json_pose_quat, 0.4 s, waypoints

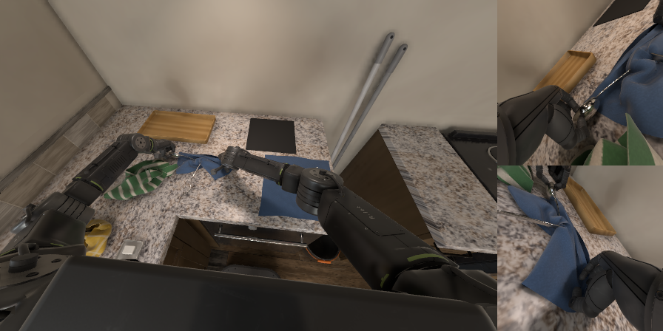R 548 159 912, 0 0 -100, 85 52 0, 7, tips 14 26 91, 15 53 92, 5 36 62, -8 34 55, -18 33 50. L 576 418 936, 0 -1 -100, -97 24 0, 0, tips 15 -32 90, 16 -45 91, 6 -38 53, -9 -35 47, -18 -35 43. Base. Head 6 54. Camera 126 10 1540, 58 6 -81, 10 -100 0
{"right": {"position": [0.548, 0.159, 0.912], "rotation": [0.001, -0.489, -0.872, -0.001], "gripper": 0.007, "thumb": [0.014, 0.026, 0.091], "index": [0.015, 0.053, 0.092], "middle": [0.005, 0.036, 0.062], "ring": [-0.008, 0.034, 0.055], "little": [-0.018, 0.033, 0.050]}, "left": {"position": [0.576, 0.418, 0.936], "rotation": [0.003, 0.615, -0.789, 0.001], "gripper": 0.000, "thumb": [0.015, -0.032, 0.090], "index": [0.016, -0.045, 0.091], "middle": [0.006, -0.038, 0.053], "ring": [-0.009, -0.035, 0.047], "little": [-0.018, -0.035, 0.043]}, "base": [0.000, 0.000, 0.000], "head": [0.100, 0.948]}

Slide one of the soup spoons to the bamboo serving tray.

{"right": {"position": [0.548, 0.159, 0.910], "rotation": [0.001, -0.489, -0.872, 0.000], "gripper": 0.008, "thumb": [0.014, 0.025, 0.090], "index": [0.014, 0.054, 0.093], "middle": [0.005, 0.037, 0.063], "ring": [-0.009, 0.034, 0.056], "little": [-0.018, 0.033, 0.051]}, "left": {"position": [0.579, 0.427, 0.937], "thumb": [0.016, -0.037, 0.087], "index": [0.017, -0.041, 0.089], "ring": [-0.009, -0.034, 0.048]}}
